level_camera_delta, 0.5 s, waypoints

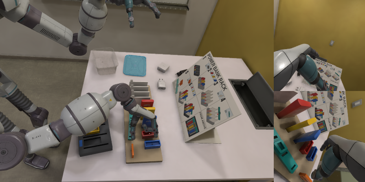R 113 772 413, 9 79 -60, 99 1 16, 62, tips 22 2 153, 22 114 155, 9 55 93. L 74 383 810, 52 54 -67, -85 22 -48, 119, tips 21 14 152, 30 -130 154, 6 -130 154. Base. Camera 876, 7 74 67, 100 -10 0

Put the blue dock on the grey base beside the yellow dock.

R545527492500501498499t500500500i500500500m500500500 L500500500500500500500 B500500500
